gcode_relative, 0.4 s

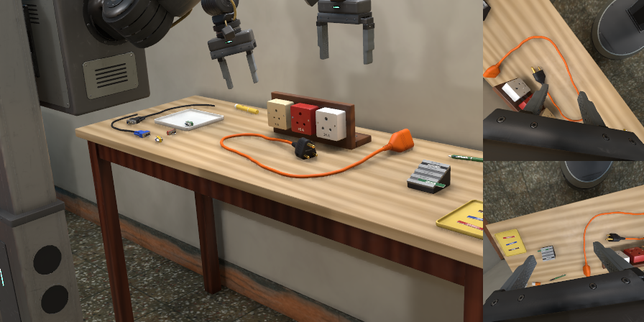R 516 -366 318, 0 0 -100, 0 100 0, 110. L 512 -30 226, 10 -17 -98, -58 79 -20, 57. Camera -653 -1338 613, 62 71 -32, 73 -68 -8

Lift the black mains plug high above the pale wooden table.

T1 G91 G1 X0.0 Y-0.1 Z0.0
T2 G91 G1 X59.8 Y-44.2 Z-54.7 A-5.6 B-0.6 C18.0 S57.1
